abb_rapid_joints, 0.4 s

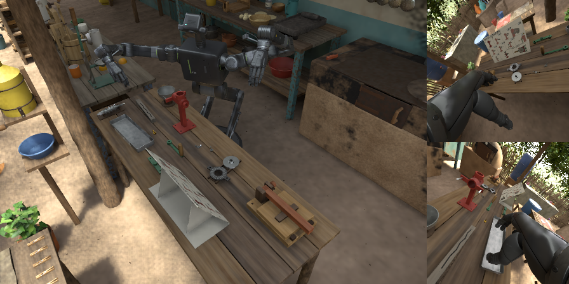R joints 100 82 -68 96 129 -81 -39, 432 -355 251, 0 22 -98, 49 85 19, 67, tips 15 6 124, 24 87 126, 6 89 125, -10 40 66, -21 39 60. L joints 41 114 7 101 114 -86 13, 351 454 398, 0 0 -100, -100 0 0, 96, tips 15 12 123, 21 -106 124, 4 -106 125, -13 -107 122, -28 -104 102. Torso joints 183. Base. Camera 1632 844 1171, -66 -34 -67, -41 91 -5
T_ROB_R: MoveAbsJ [99.9,82.1,-67.8,96.3,129.5,-80.5,-39.4], vmax, fine, tool0;
T_ROB_R: g_MoveTo 66.7;
T_ROB_R: Set_thumb [15.1,6.3,124.4];
T_ROB_R: Set_index [23.8,87.0,125.6];
T_ROB_R: Set_middle [5.8,89.0,125.3];
T_ROB_R: Set_ring [-9.7,40.3,65.8];
T_ROB_R: Set_little [-21.5,39.2,59.6];
T_ROB_L: MoveAbsJ [40.7,114.5,7.1,101.2,114.1,-86.3,13.3], vmax, fine, tool0;
T_ROB_L: g_MoveTo 96.0;
T_ROB_L: Set_thumb [15.0,12.0,123.1];
T_ROB_L: Set_index [21.1,-105.7,124.2];
T_ROB_L: Set_middle [4.0,-106.2,125.3];
T_ROB_L: Set_ring [-12.6,-106.9,121.5];
T_ROB_L: Set_little [-28.2,-104.4,102.2];
Set_torso [183.1];
Set_base [0.0,0.0,0.0];

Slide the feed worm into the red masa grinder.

T_ROB_R: MoveAbsJ [93.4,80.9,-69.8,81.9,123.9,-83.9,-56.7], vmax, fine, tool0;
T_ROB_R: g_MoveTo 63.5;
T_ROB_R: Set_thumb [15.1,6.9,124.4];
T_ROB_R: Set_index [23.8,85.3,125.5];
T_ROB_R: Set_middle [5.8,86.7,125.3];
T_ROB_R: Set_ring [-9.7,40.3,66.2];
T_ROB_R: Set_little [-20.5,39.2,59.6];
Set_base [-0.1,0.1,0.0];
